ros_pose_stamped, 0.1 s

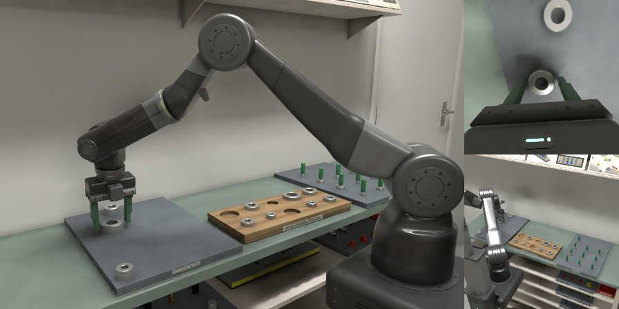R 654 351 44, 14 -2 -99, -9 -100 0, 68. Base. Camera -213 694 420, 74 -64 -23, -65 -76 0
pose: {position: {x: 0.6541, y: 0.3510, z: 0.0441}, orientation: {x: 0.996, y: -0.046, z: 0.069, w: 0.004}}
gripper: {position: 0.0681}
base: {forward: 0.0000, left: 0.0000, turn_left: 0.000}

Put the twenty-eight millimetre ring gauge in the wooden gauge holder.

pose: {position: {x: 0.6542, y: 0.3509, z: 0.0439}, orientation: {x: 0.996, y: -0.046, z: 0.070, w: 0.004}}
gripper: {position: 0.0398}
base: {forward: 0.0000, left: -0.0001, turn_left: 0.000}
